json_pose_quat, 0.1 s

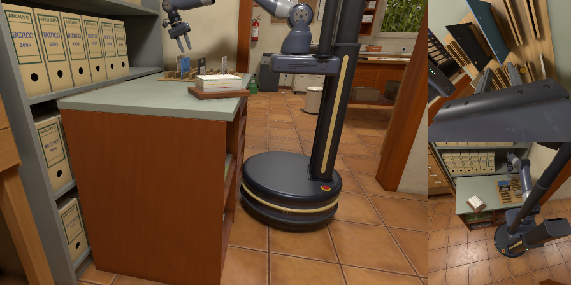R 635 70 935, -37 -1 -93, 93 -9 -37, 36. Base. Camera 74 1410 968, 26 -89 -38, -96 -29 1
{"arm": {"position": [0.635, 0.070, 0.935], "rotation": [0.124, -0.724, -0.663, 0.141], "gripper": 0.036}, "base": [0.000, 0.000, 0.000]}

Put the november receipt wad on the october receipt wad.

{"arm": {"position": [0.667, 0.026, 0.931], "rotation": [0.058, -0.711, -0.691, 0.121]}}
